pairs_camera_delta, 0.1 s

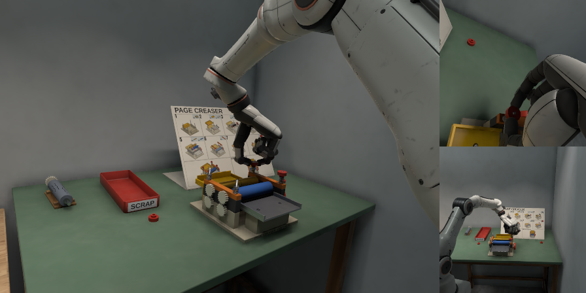R 104 62 830, -10 97 22, 95 3 31, 7, tips 24 46 154, 26 85 156, 9 64 89, -15 61 80, -31 59 72. Base. Camera 335, 8 -98 -20

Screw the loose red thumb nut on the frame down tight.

position x=+0 y=+0 z=+0 rotation rx=-0.2 ry=+0.6 rz=+0.3 grip=+1 thumb thumb_x=+0 thumb_y=-1 thumb_z=+0 index index_x=+0 index_y=+1 index_z=+0 middle middle_x=+0 middle_y=+0 middle_z=+0 ring ring_x=+0 ring_y=+0 ring_z=-1 little little_x=+1 little_y=+0 little_z=+0 | base forward=+0 left=+0 turn_left=+0.0
